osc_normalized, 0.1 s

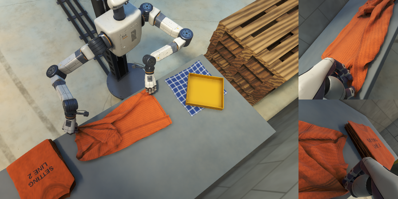R 335 -675 825, 0 0 -100, 49 -87 0, 0, tips 14 45 123, 21 49 125, 1 50 127, -13 47 122, -27 49 110. L 442 -124 832, 0 0 -100, -76 64 0, 16, tips 15 -33 123, 21 -63 125, 4 -64 125, -12 -66 122, -28 -68 109. Base. Camera 864 -555 2006, -28 29 -91, 70 71 2

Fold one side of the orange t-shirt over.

[0.000, 0.000, 0.000, 0.000, 0.000, 0.000, 1.00, 0.000, 0.000, 0.000, 0.000, 0.000, 0.000, 0.000, 0.000, 0.000, 0.000, 0.000, 0.000, 0.000, 0.000, 0.000, -0.001, -0.001, -0.011, 0.000, 0.000, 0.000, 0.55, 0.000, 0.000, 0.000, 0.000, 0.000, 0.000, 0.000, 0.000, 0.000, 0.000, 0.000, 0.000, 0.000, 0.000, 0.000, 0.000, 0.000, 0.000]
